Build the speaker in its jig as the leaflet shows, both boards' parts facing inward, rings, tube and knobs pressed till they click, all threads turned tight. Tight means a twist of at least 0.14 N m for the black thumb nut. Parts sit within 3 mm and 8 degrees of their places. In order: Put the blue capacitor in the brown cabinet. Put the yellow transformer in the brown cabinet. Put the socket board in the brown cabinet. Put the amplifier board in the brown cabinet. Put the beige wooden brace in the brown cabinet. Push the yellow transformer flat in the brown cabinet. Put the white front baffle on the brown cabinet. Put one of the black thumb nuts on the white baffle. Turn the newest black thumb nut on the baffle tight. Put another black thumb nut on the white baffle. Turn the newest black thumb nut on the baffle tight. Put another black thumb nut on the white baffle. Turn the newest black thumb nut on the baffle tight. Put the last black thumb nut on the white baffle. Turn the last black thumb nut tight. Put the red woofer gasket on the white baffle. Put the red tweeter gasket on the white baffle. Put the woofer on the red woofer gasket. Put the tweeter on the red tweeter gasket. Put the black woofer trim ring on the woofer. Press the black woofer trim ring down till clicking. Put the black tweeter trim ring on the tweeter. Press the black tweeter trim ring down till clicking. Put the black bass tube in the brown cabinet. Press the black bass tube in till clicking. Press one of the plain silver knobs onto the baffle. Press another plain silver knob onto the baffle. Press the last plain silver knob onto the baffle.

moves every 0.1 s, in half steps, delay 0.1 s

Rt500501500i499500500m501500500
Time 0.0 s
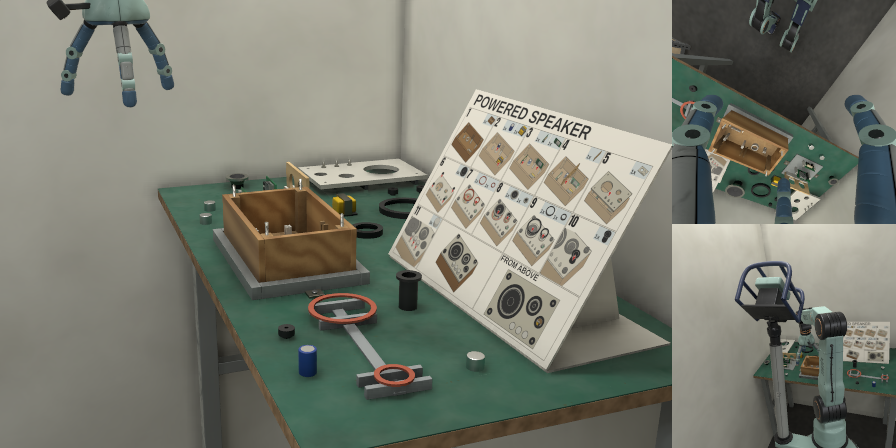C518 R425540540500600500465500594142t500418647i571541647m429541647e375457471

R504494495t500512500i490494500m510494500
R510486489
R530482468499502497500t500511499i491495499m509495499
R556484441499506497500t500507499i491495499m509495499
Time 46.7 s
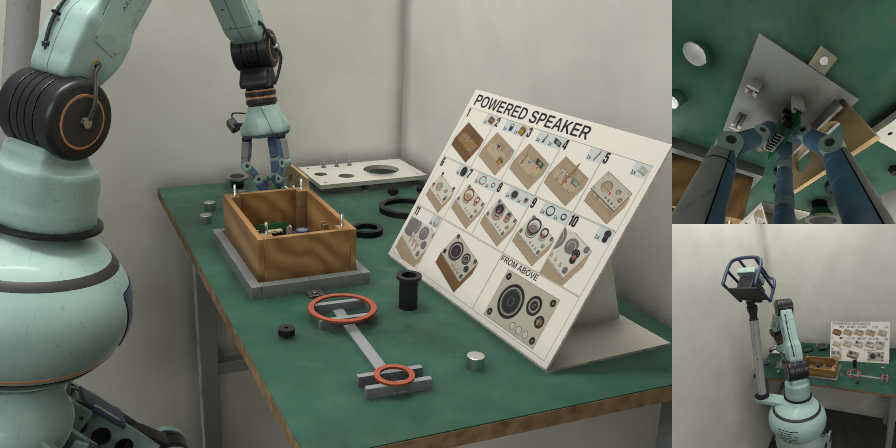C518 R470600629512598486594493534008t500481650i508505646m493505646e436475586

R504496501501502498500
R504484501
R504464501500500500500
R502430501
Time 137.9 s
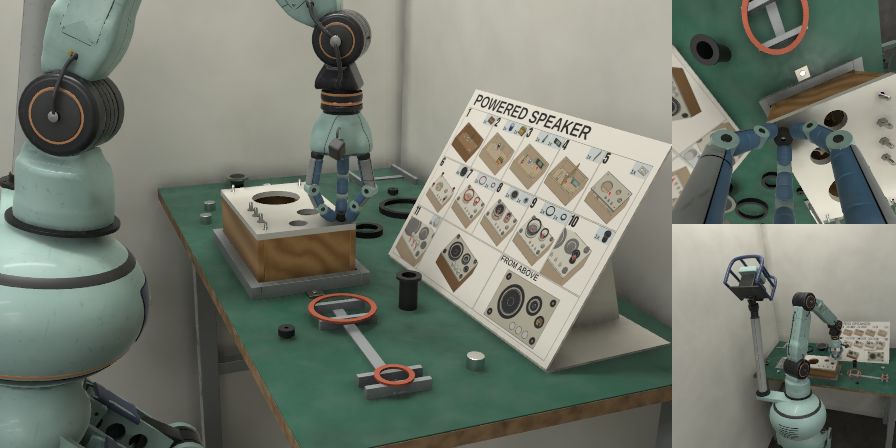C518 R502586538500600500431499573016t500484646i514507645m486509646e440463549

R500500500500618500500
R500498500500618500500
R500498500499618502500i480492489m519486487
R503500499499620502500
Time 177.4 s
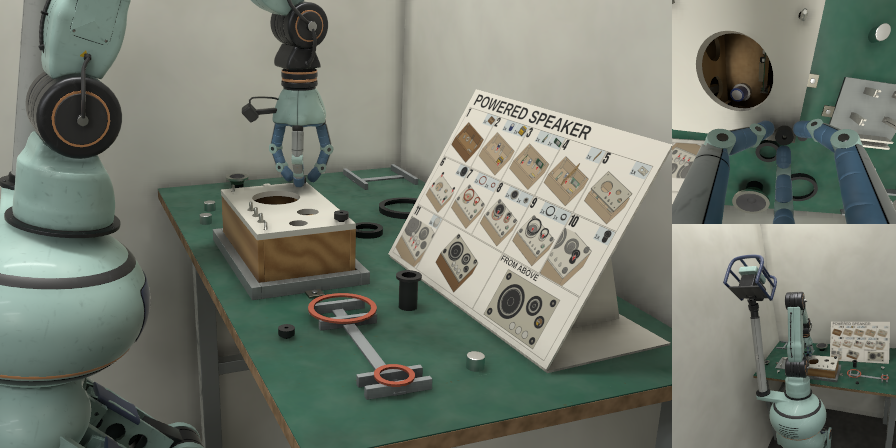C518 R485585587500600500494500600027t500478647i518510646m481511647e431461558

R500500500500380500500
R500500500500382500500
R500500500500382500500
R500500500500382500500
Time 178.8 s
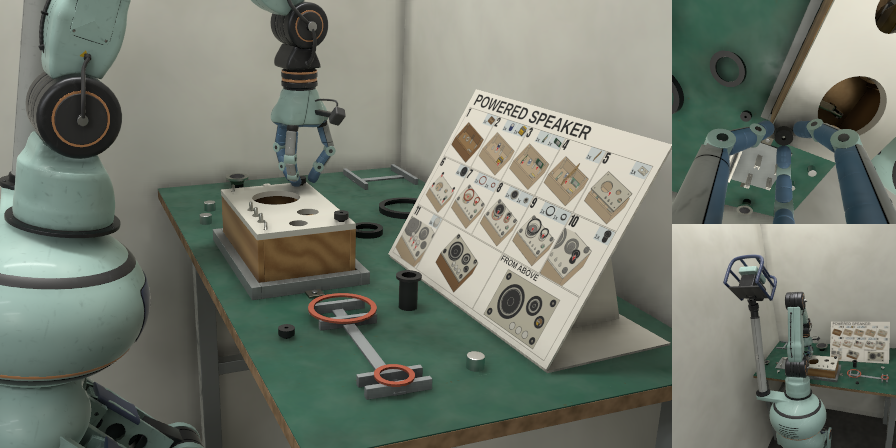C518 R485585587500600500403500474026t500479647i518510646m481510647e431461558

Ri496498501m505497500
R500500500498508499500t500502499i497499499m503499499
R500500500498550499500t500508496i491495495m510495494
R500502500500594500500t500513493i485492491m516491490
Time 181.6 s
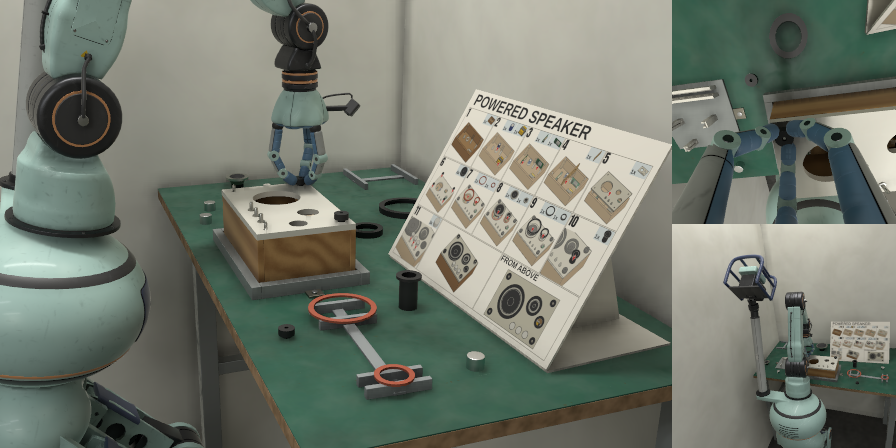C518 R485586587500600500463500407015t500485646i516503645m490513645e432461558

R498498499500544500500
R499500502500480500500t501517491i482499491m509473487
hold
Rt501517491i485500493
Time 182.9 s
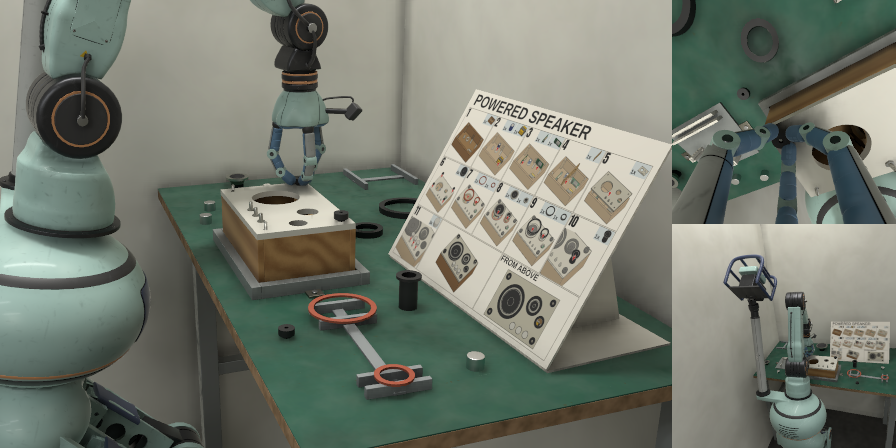C518 R486586586500600500442500419013t500484646i510506644m490513645e432461558

hold
Rt501518491i486502494
Rt501511495i492499497m509484493
Rt500502499i498500499m501497499
R499494502t500498500i501501500m498501500
R499480502t500496500i503503500m496501500
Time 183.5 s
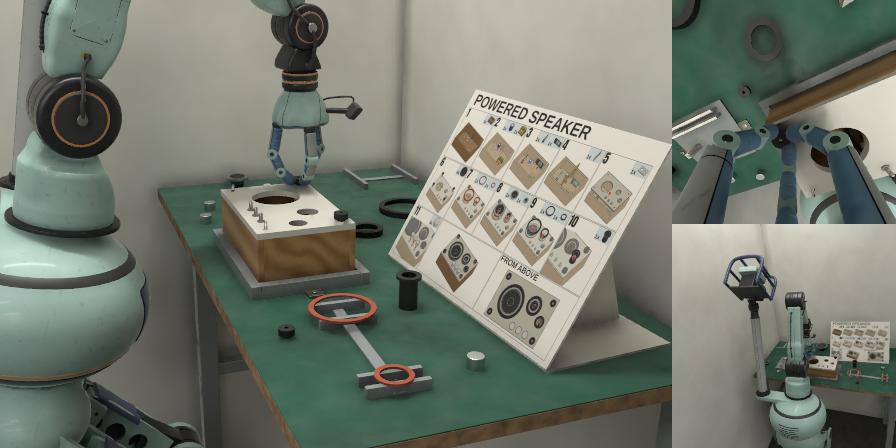C518 R486586587500600500442500418015t500483646i511505645m490514646e431461558

R506468506500496500500t500492500i507505500m492502500
R522466522500484500500t500492500i509506501m491500500
R533474534500466500500i508505502m492499501
R533490534500442500500i505503502
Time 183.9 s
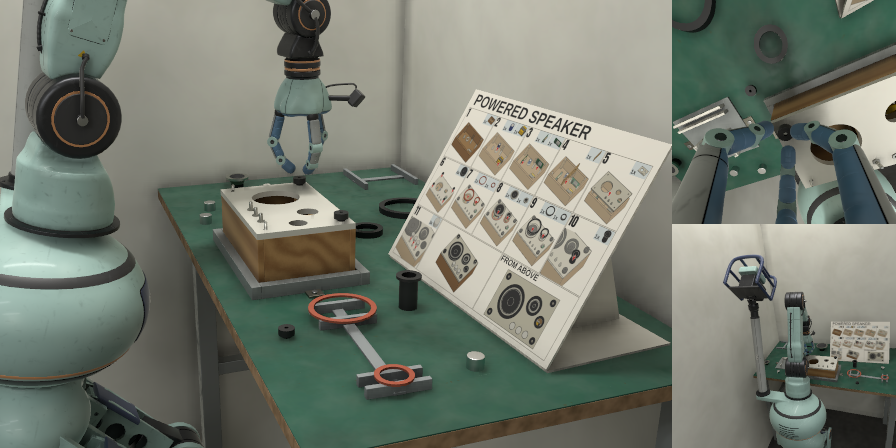C518 R488580589501600500447500415027t500476646i516510645m483515646e430460557

R529502528500422500500i503502501
R525506525500416500500
R525506527500414500500m499500500
R527504528500414500500
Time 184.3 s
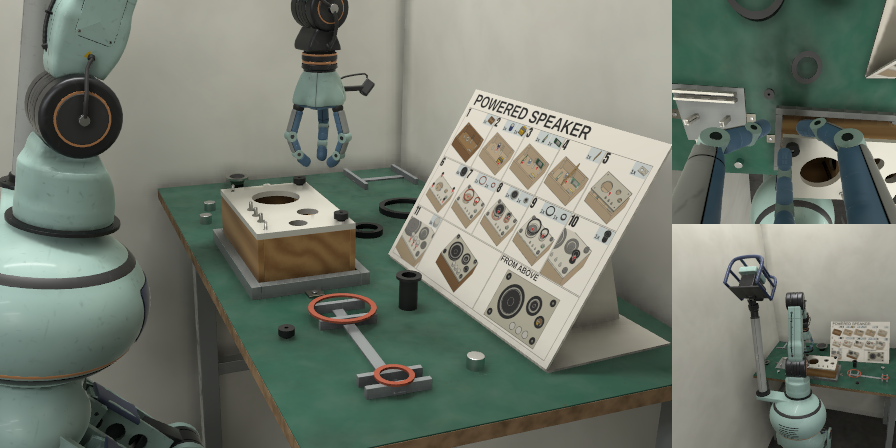C518 R495579596500600500504500400035t500474646i522513646m479513646e437463562

R525508525502414501500
R522514524502414501500
R520518521500414500500
R520520521500414500500
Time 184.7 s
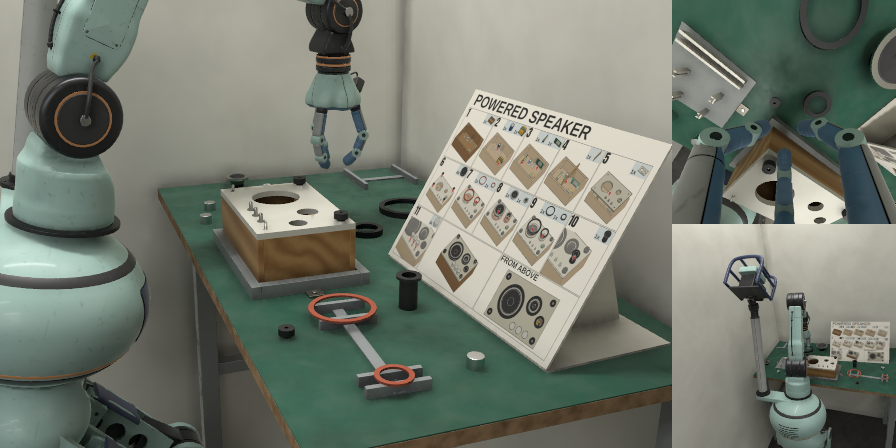C518 R500581601500600500558500418035t500474646i522513646m478513646e441466565

R520520521503414499500
R520522521503414499500
R521532519500422500500
R521558519500438500500
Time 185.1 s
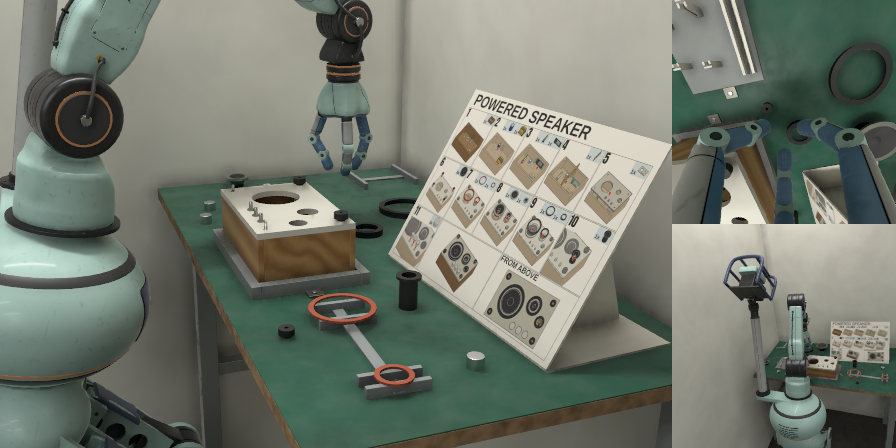C518 R504586606500600500596500471036t500474646i522513646m478513646e447469569

R516570516500456500500
R508558509501472498500
R501534503501486498500
hold
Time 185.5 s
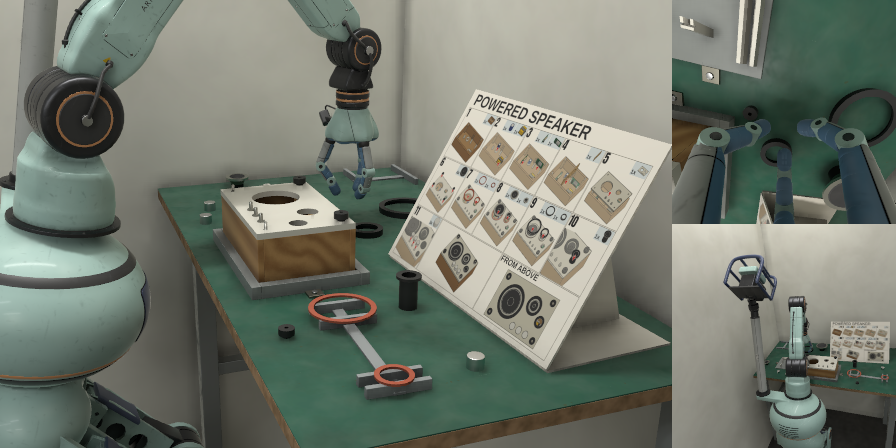C518 R508599609500600499600500508036t500474646i522513646m478513646e455477575

hold
hold
R500500500
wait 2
B497500500
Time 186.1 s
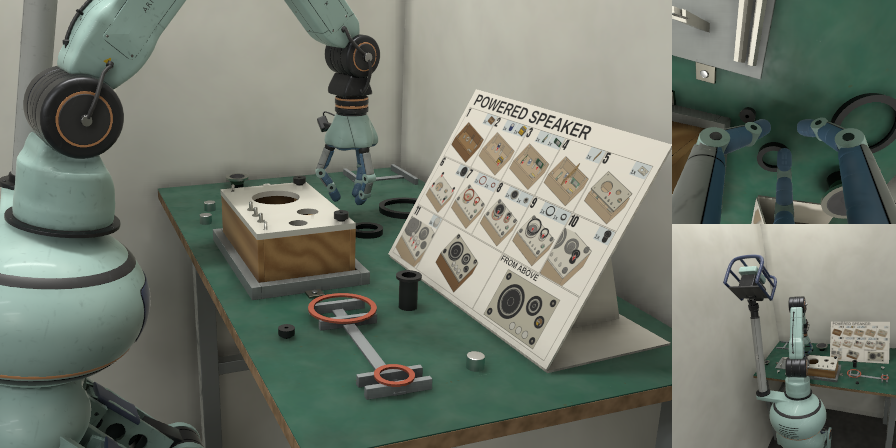C518 R508600609500600500600500509036t500474646i522513646m478513646e455477575

B486500500
B473499500
B465499500
B469499500
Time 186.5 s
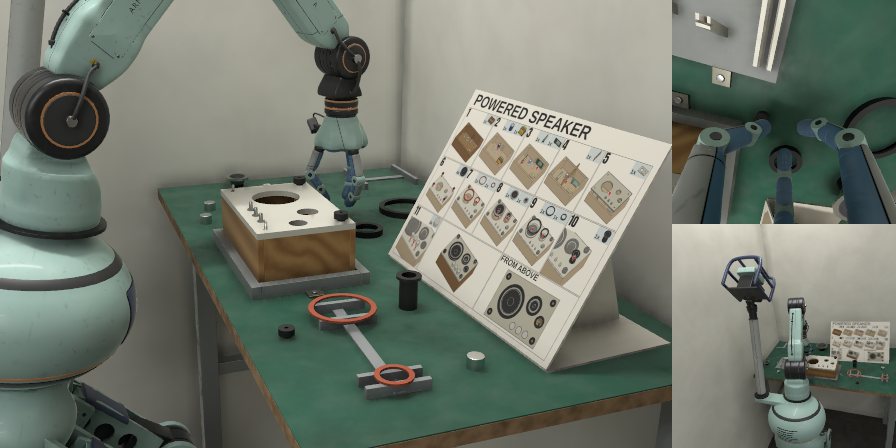C518 R498600605500600500600500509036t500474646i522513646m478513646e446477571

B482499500
hold
hold
hold
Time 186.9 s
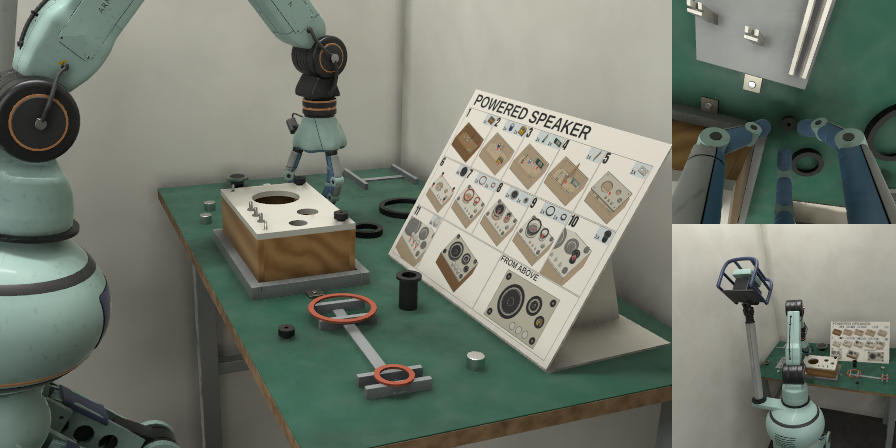C518 R494600604500600500600500509036t500474646i522513646m478513646e442477569

hold
hold
hold
R504518501
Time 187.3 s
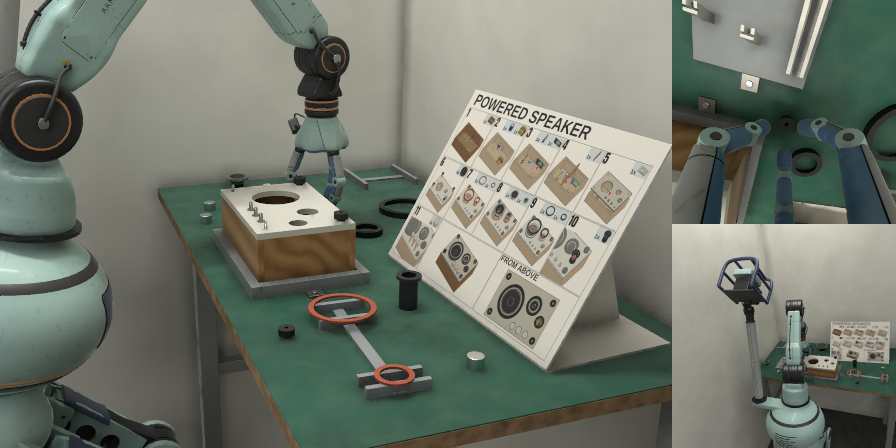C518 R494600604500600500600500509036t500474646i522513646m478513646e442477570

R504534501
R504542501
R502538501
R501524498
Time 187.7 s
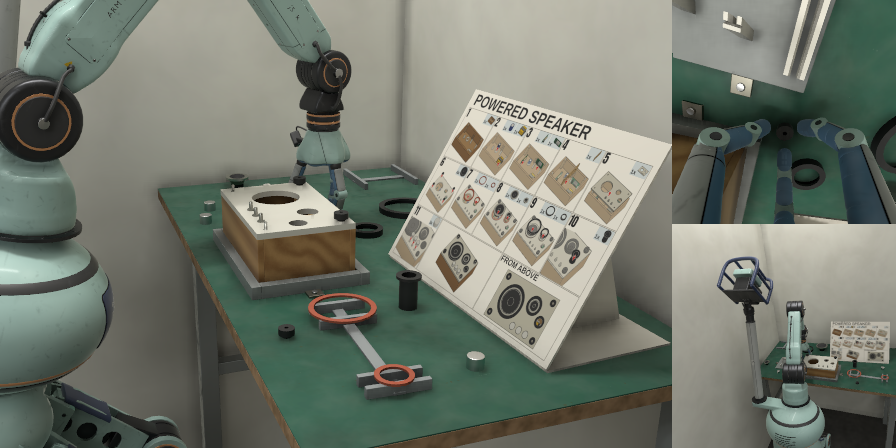C518 R495607604500600499600500509036t500474646i522513646m478513646e445480571

hold
hold
hold
Rt500504500i497498500m503497500
hold
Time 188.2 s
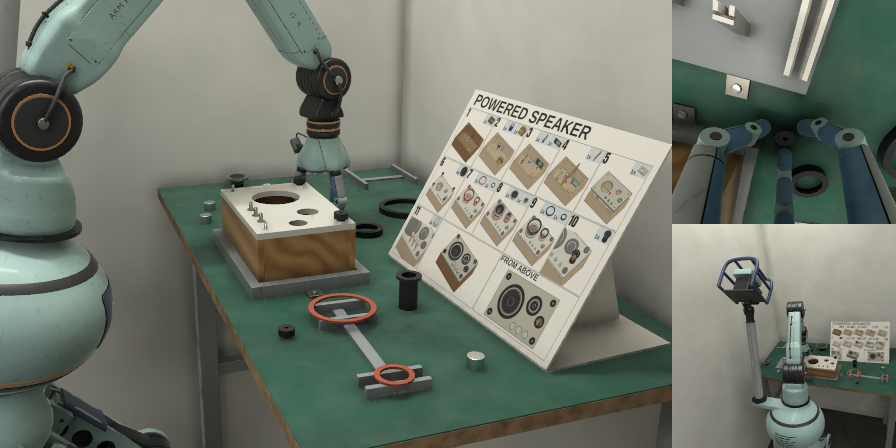C518 R495609604500600500600500509035t500474646i522513646m478513646e447481572

Ri497498500m504497500
Rt500504500i496498500m504498500
Rt500504500i497498500m504498500
Rt500504500i497498500m504498500
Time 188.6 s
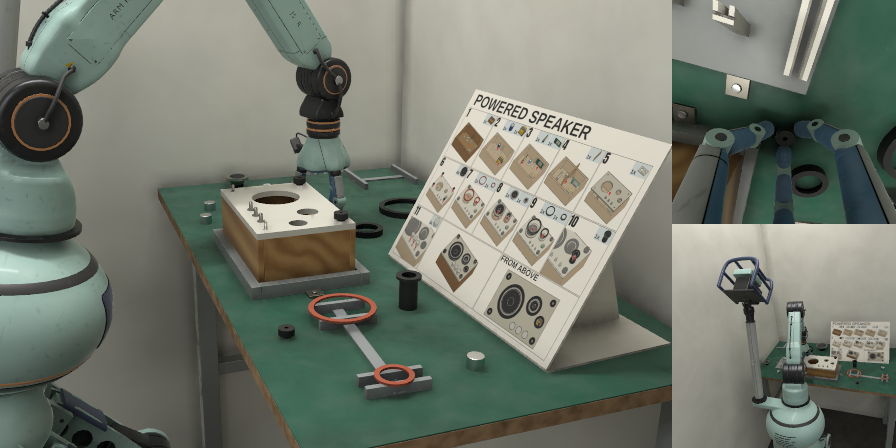C518 R495609604500600500600500509024t500480646i518511646m483510646e447481572

Rt500504500i496498500m504498500
Rt500504500i496498500m504498500
Rt500504500i496498500m504498500
Rt500500499i499499499m502499499
Rt500504498i493495496m508496496
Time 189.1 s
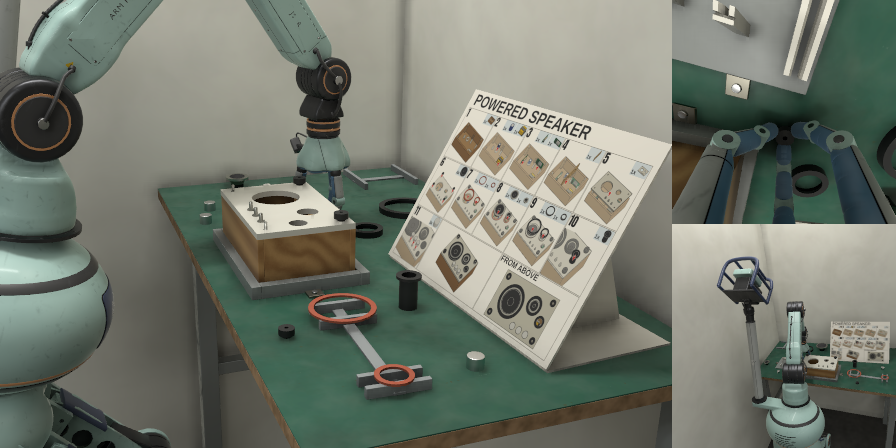C518 R495609604500600500600500509018t500484647i515509647m485508647e447481572

Rt500509495i487492492m513492492
Rt500513494i483491490m516491490
Ri484492491m515492491
R500492500500498500500t500511495
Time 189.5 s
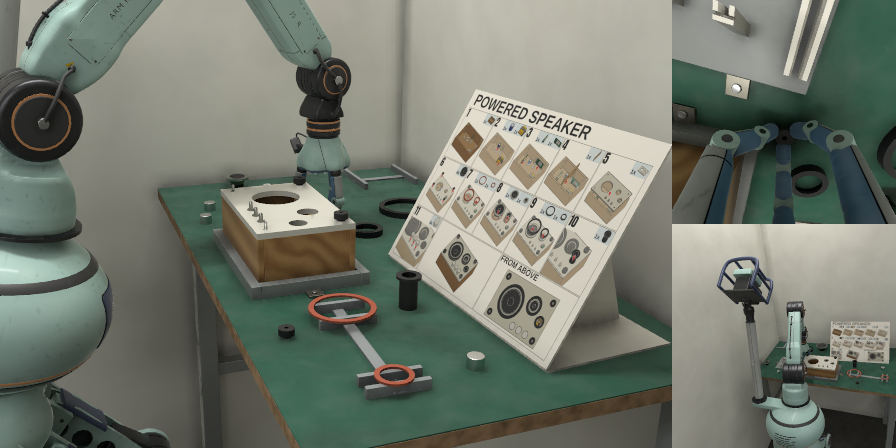C518 R495609604500600500600500509015t500484646i515508646m487507646e447481572

R499480502500496500500i484491491
R497462501500478500500m515493492
R493442502502448501500
R484432503502424501500
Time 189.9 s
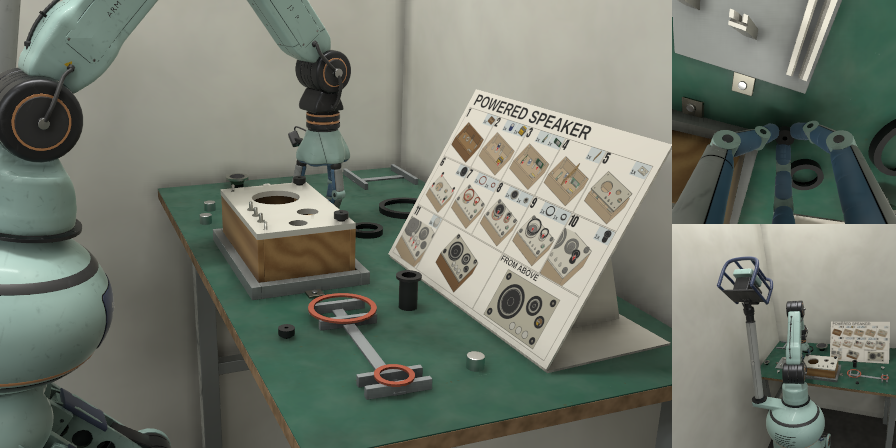C518 R495603604500600500598500521015t500485646i514508646m487507646e443477570

R478434503500410500500
R470440501500404500500
R465446497500400500500
R461452491500400500500
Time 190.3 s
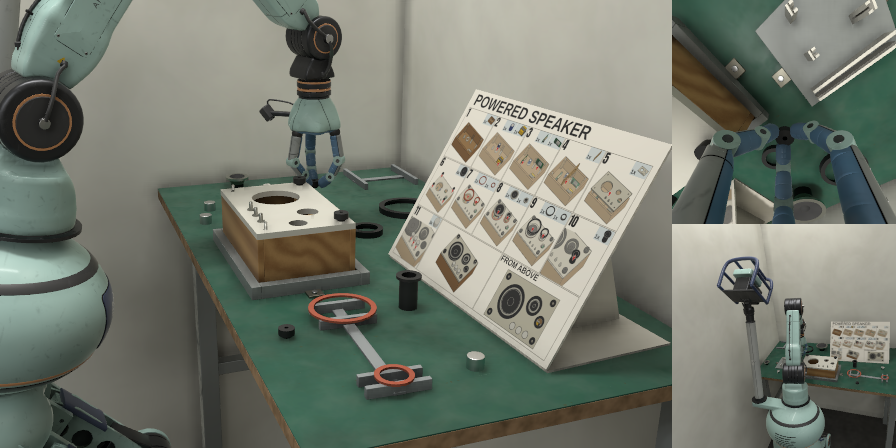C518 R489589604501600501562499578015t500485646i514508646m487507646e433470565

R456458486499398502500
R454466479499398502500
R456472473500398500500
R456476469500398500500
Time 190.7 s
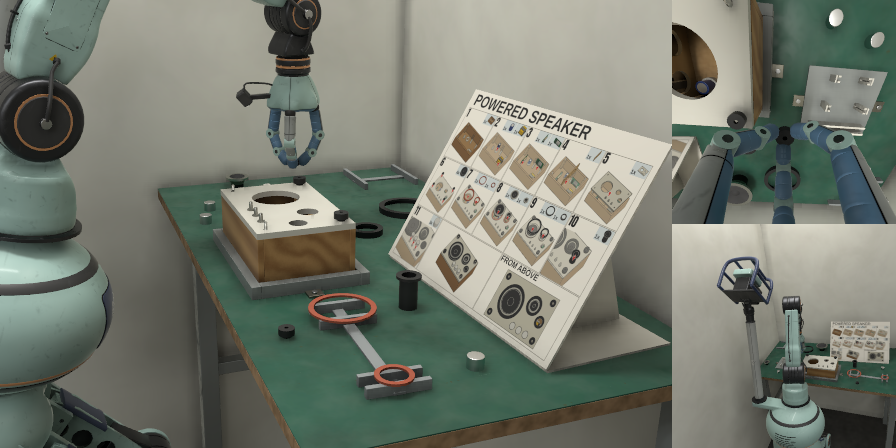C518 R481581601500600501501499600015t500485646i514508646m487507646e426465560

R455482464500398500500
R456486460500398500500
R457488457500398500500m515494492
R454492454500398500500
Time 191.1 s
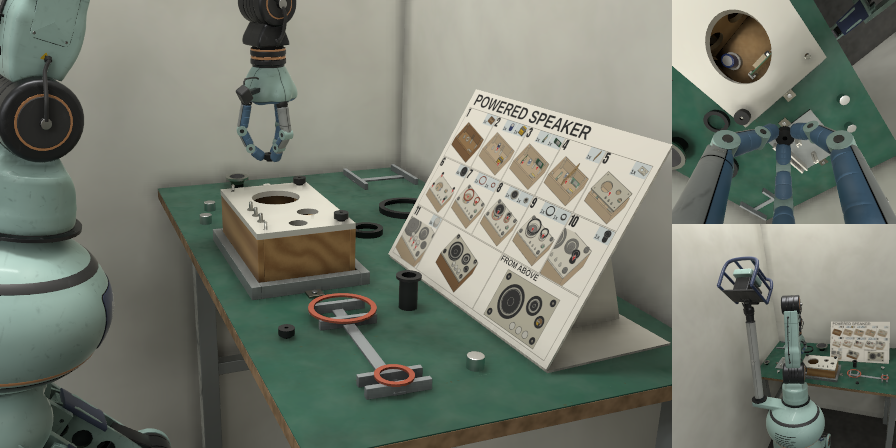C518 R470576592500600501424499565015t500485646i514508646m487507646e413459551

R455496452498402499500
R457504450498410499500
R459514453500418500500
R467520464500436500500
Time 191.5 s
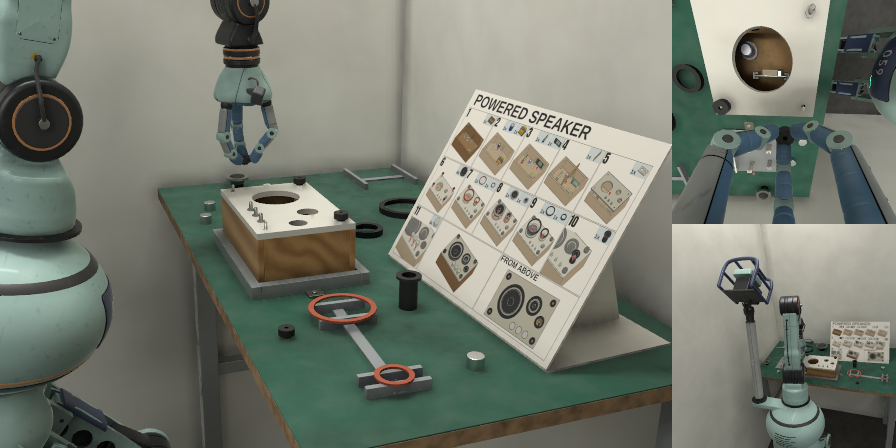C518 R460576582500600501400500500015t500485646i515508646m487507646e404457545

R481524481500464500500
R494520494499484502500
R500510500
R500504500498498499500
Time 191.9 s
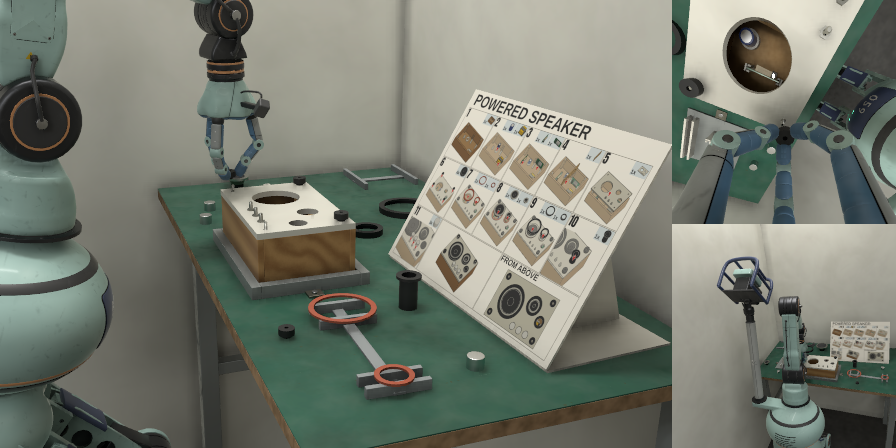C518 R457581578500600501403500475015t500485646i515508646m487507646e404457545

hold
R500500500500500500500
hold
hold
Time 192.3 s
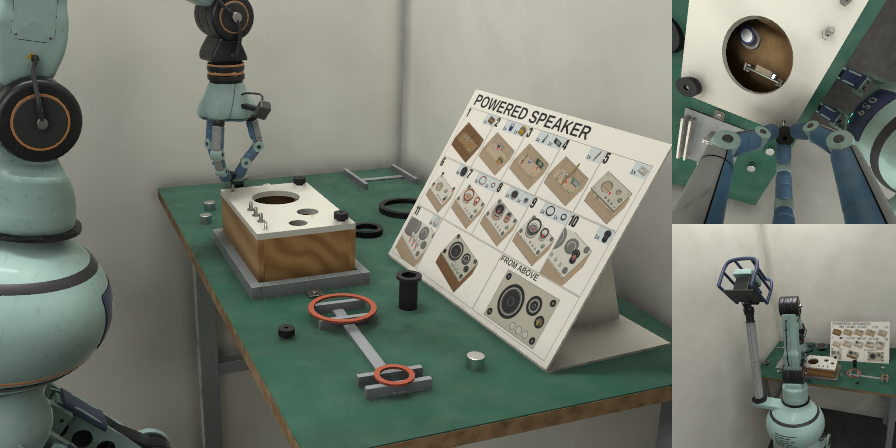C518 R456581578500600500403500474015t500485646i515508646m487507646e404457545

hold
R502500501
R506502500498500499500
R508504501496502499500
R504506501
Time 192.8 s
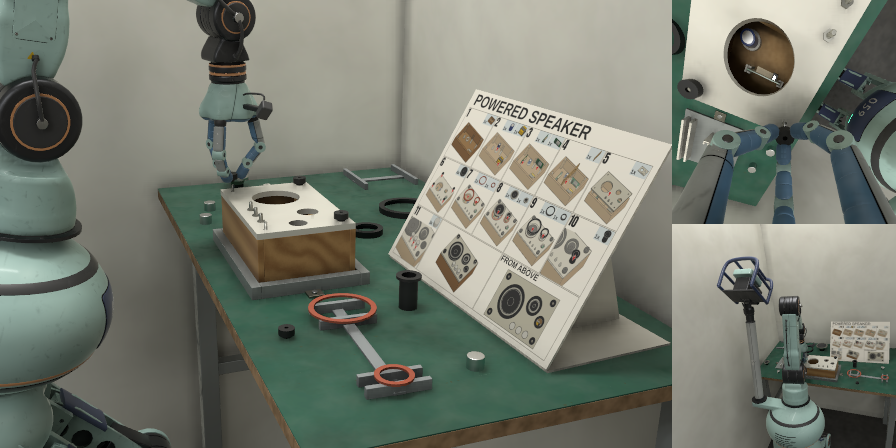C518 R458582578500600499403500475015t500485646i515508646m487507646e405457546

R500508500
R500510500
R500512500
R500512500
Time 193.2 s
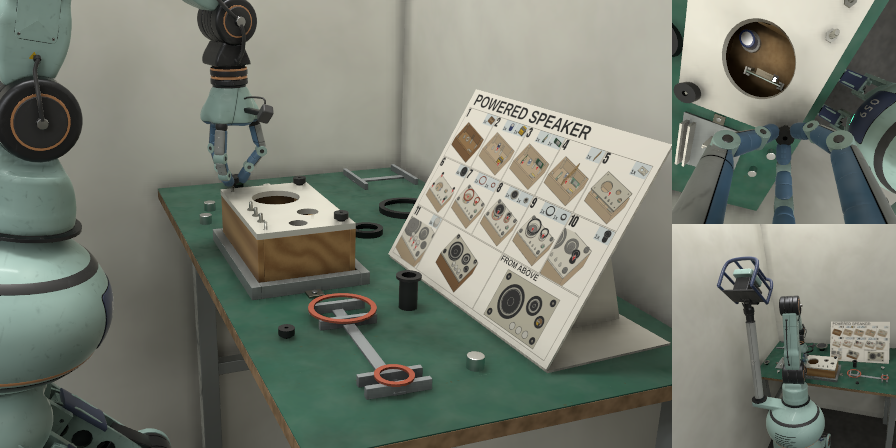C518 R458583578500600499403500475015t500485646i515508646m487507646e407458547

R500510500
R500508500m515495492
hold
hold
R500504500500548500500
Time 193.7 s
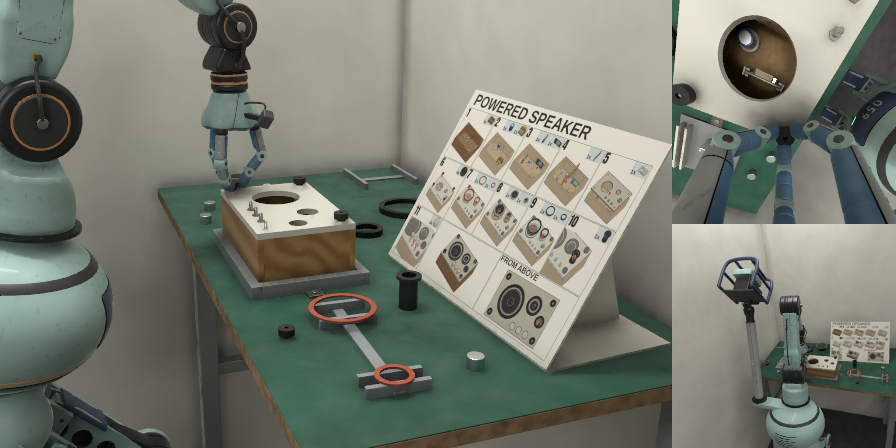C518 R458585578500600499403500475015t500485645i515508646m487507646e408458548

R502504501500596500500i484492492m514495493
R503502499500616500500
R504502499500620500500
R503504499500618500500t501510495m512493493
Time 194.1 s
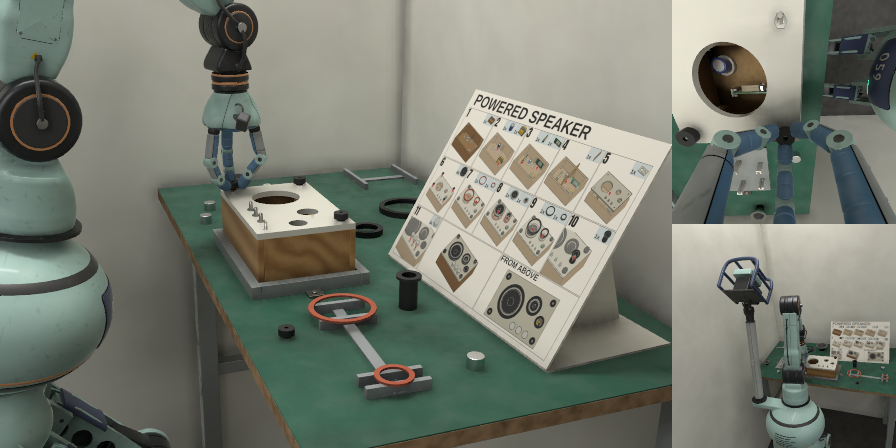C518 R458585578500600499405500531015t500485645i515508646m488508646e408458548

R503504499500618500500
R503504499500618500500
R503504497500620500500
R503502497500618500500
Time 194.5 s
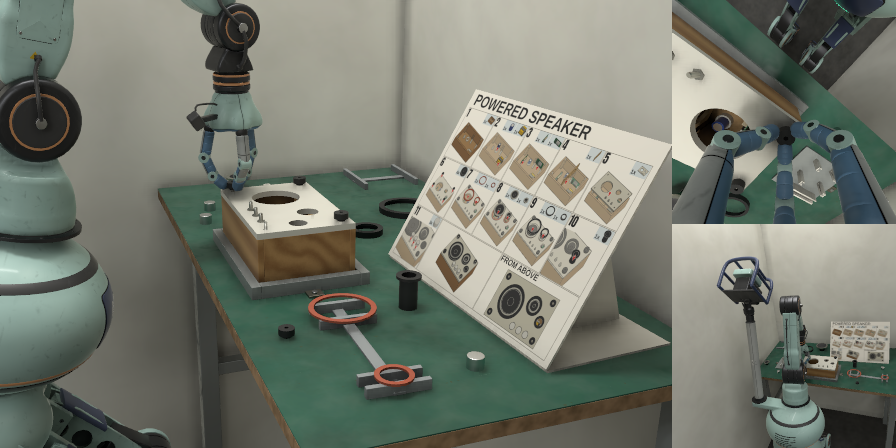C518 R458585578499600499463500593015t500485645i516508646m488508645e409458548

R503502497500618500500
R503504497500618500500
R501504496500618500500t501509496i482493491m510493495
R501502496500618500500
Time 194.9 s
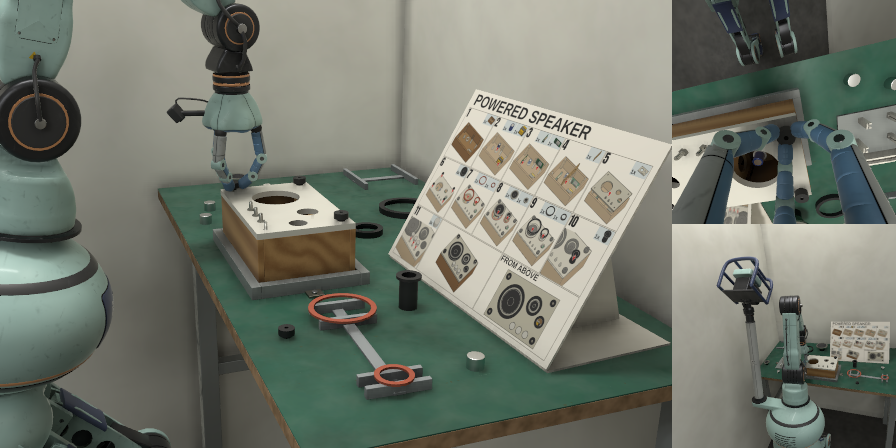C518 R458585577499600501558500581015t500486645i516508646m489508645e408458548

R501504498500616500500
R499504497500616500500
R499504497500620500500t501510495i482495491
R499504497500618500500
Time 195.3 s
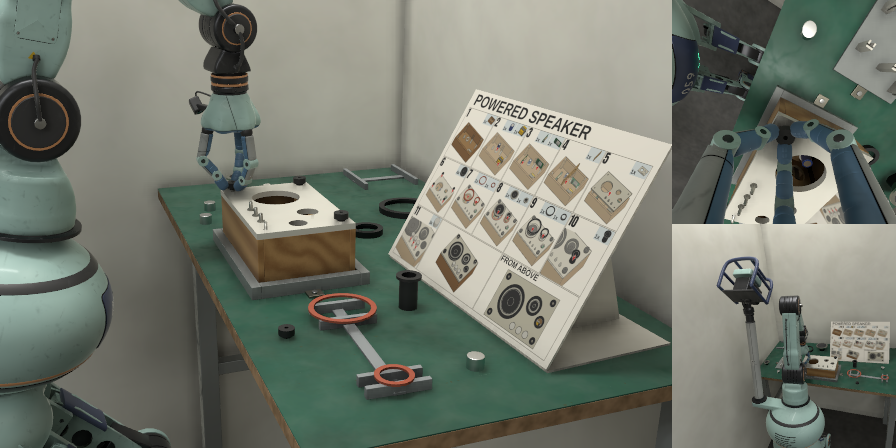C518 R458585577500600502600500508015t500485646i516508646m488507645e407458547

R499504497500620500500
R499504497499618502500
R498504499499618502500
R498504499498618499500t501511495m510495495
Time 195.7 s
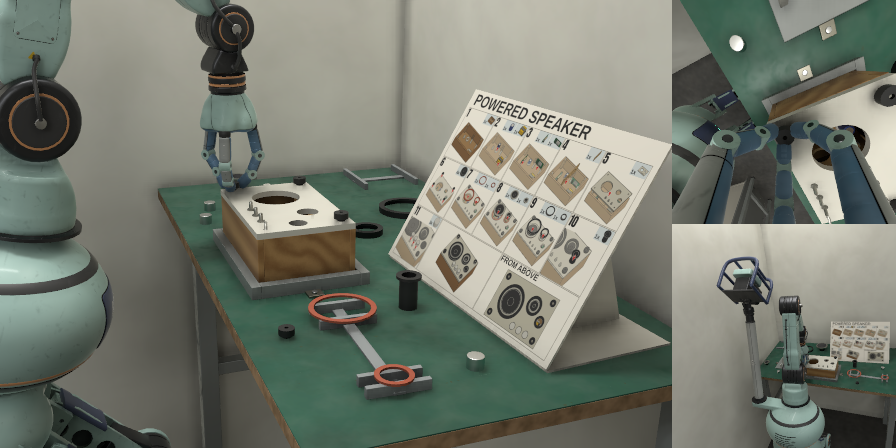C518 R457585577501600502576500436015t500484646i515508646m488507645e407458547

R498504499498618499500t501510495
R500504500500618500500t501510495
R500504500499620502500t501510495
R500504500499618502500t501510495i482493491
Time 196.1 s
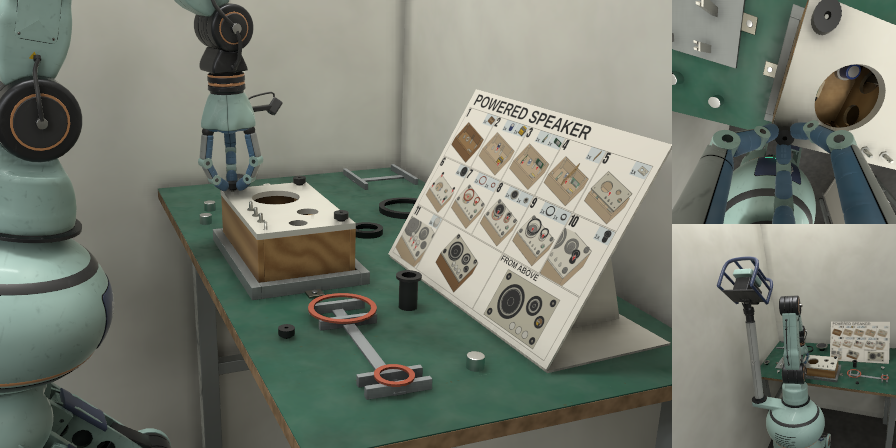C518 R457585578502600500488500401015t500484646i514508646m487507646e407458547

R499504502500610500500t501510495
R498504499500570500500t501510495i484493491
R498504499500526500500t501510495i484493492
Rt501510495
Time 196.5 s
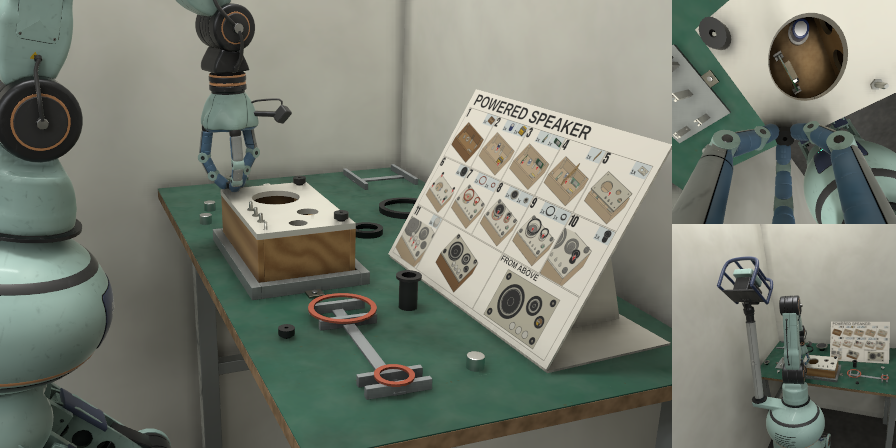C518 R457585578501600500432501427015t500485645i514509645m487507646e408458547

Rt501510495
Rt501510495
Rt501510495
Rt501507497i488494494m509496496
R498502499t500502499i496498498m503499499
R498500499500494500500t500499500i501501500m499501500
R498500499500452500500t500497500i503502500m497502500
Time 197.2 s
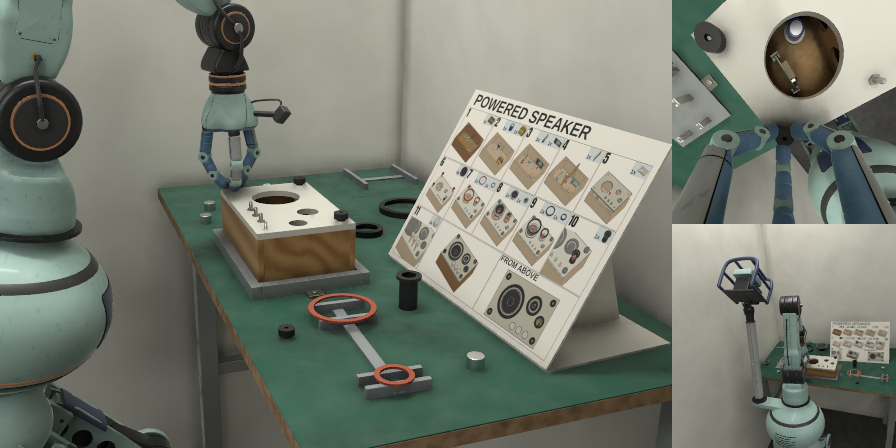C518 R457585578501600500433501426017t500484646i515509646m486507646e407458547

R500500500499406502500t500497500
R503500499499384502500
R503500499500380500500
R501500498502382501500m498502500
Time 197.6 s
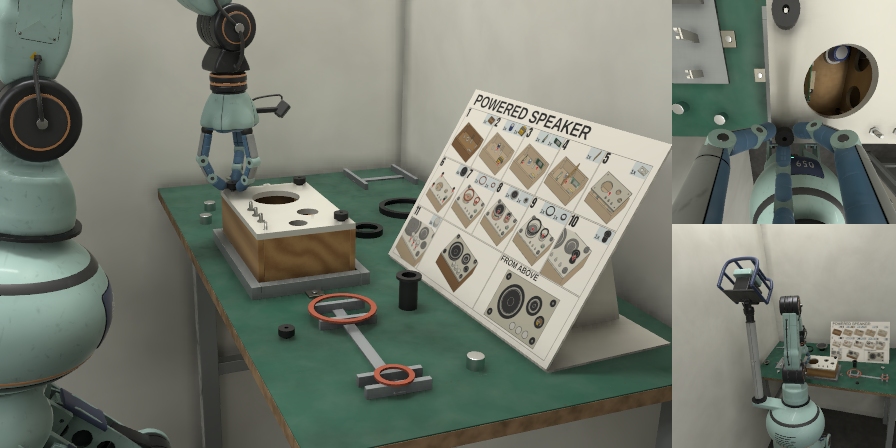C518 R458585578501600500505500400023t500481646i517511646m484509646e408458547

R501498498500382500500t500499500
R503500499500380500500
R503500499500382500500t500498501i501500501m499501501
R501500498500382500500m499501501
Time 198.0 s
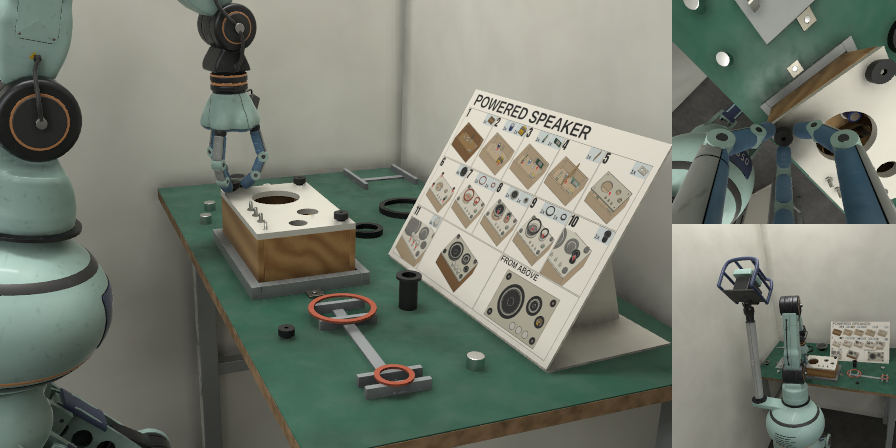C518 R458585578500600500574500433025t500480646i517511646m482510646e408458547

R500500500500382500500i501500501
R500500500500382500500i501500500
R500500500500380500500
R500500500500382500500
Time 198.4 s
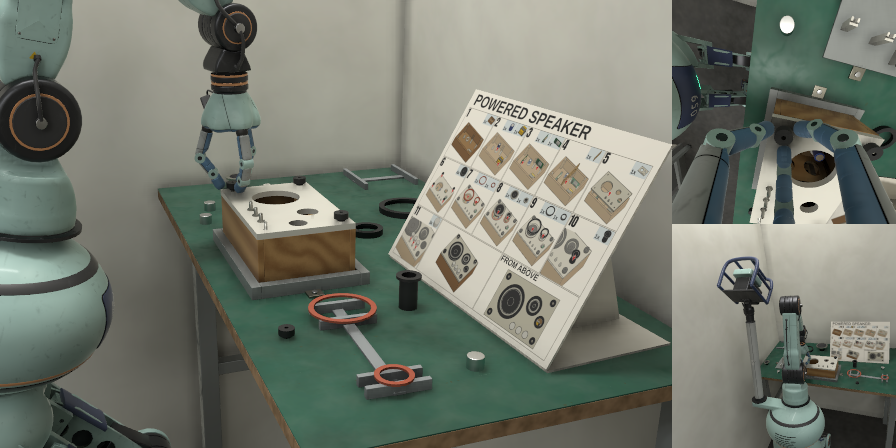C518 R458585577500600500596500527027t500479647i519511646m481511647e408458547

R500500500500380500500
R500500500500380500500
R500500500500380500500
R500500500500382500500
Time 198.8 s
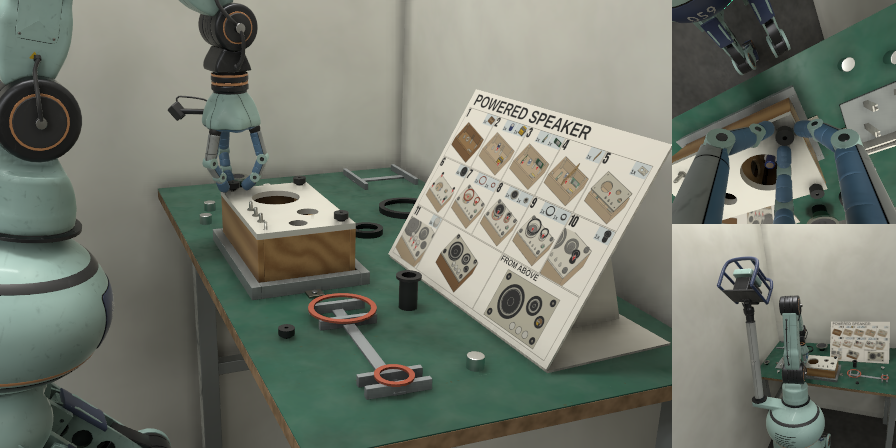C518 R458585577500600500539500592027t500479647i519511646m481511647e408458547

R500500500500382500500
R500500500501380498500
R500500500501380498500
R498500499500382500500
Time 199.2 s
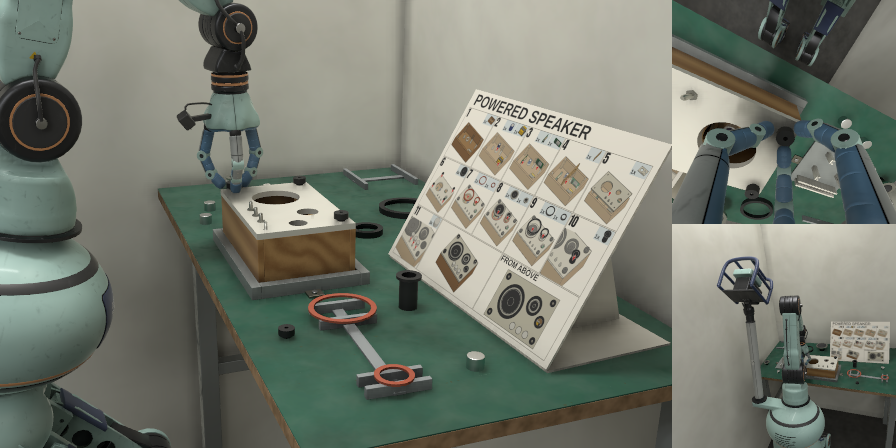C518 R458585577500600500452500588027t500479647i519511646m481511647e408458547

R500500500500382500500
R500500500500380500500
R500500500500382500500
R500500500501380498500
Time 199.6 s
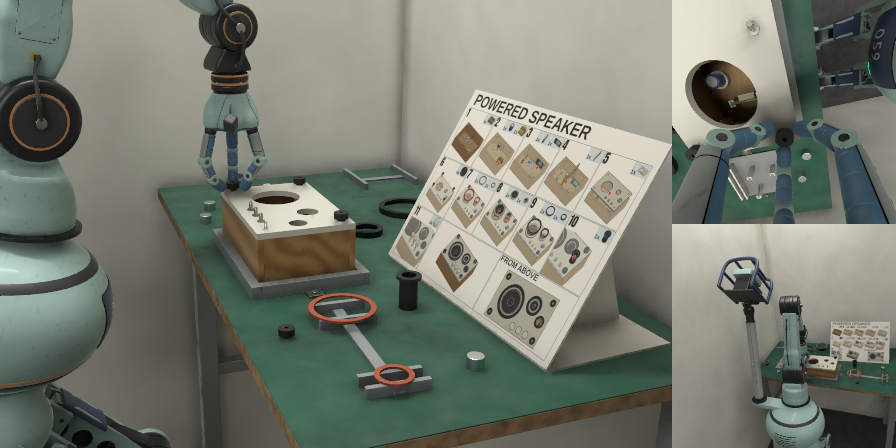C518 R458585577500600500402500518027t500479647i519511646m481511647e408458547

R500500500501390498500
R500500500500432500500
R500500500500474500500
hold
